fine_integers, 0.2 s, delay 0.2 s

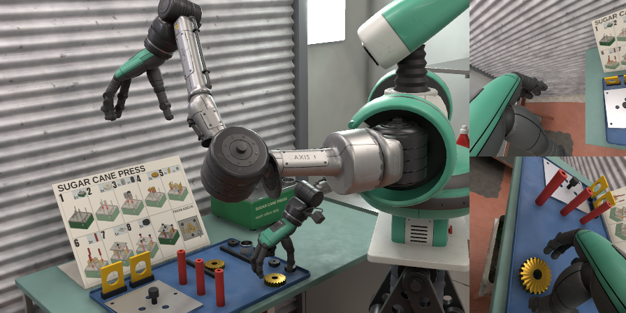R 334 -135 40, 1 -1 -100, 81 59 0, 68, tips 15 5 124, 24 88 126, 6 88 126, -10 40 66, -22 39 59. L 504 207 526, 0 0 -100, -100 0 0, 96, tips 15 12 123, 21 -106 124, 4 -106 125, -13 -107 122, -28 -104 102. Base. Camera -48 1209 739, 33 -91 -26, -94 -33 -4
33373,-13460,4010,14231,27904,-15,6789,1498,544,12425,2364,8833,12554,634,8833,12570,-965,4035,6588,-2152,3937,5942,50447,20740,52607,22214,-22186,2,9600,1509,1201,12308,2107,-10566,12423,400,-10619,12530,-1251,-10691,12154,-2811,-10439,10221,0,0,0

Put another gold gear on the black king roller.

33443,-13183,2262,14286,28013,15,5794,1498,1144,12425,2364,8422,12553,634,8333,12570,-966,4039,6565,-2136,3947,5945,50455,20726,52608,22214,-22185,2,9600,1509,1201,12308,2107,-10566,12423,400,-10619,12530,-1251,-10691,12154,-2811,-10439,10221,5,7,0
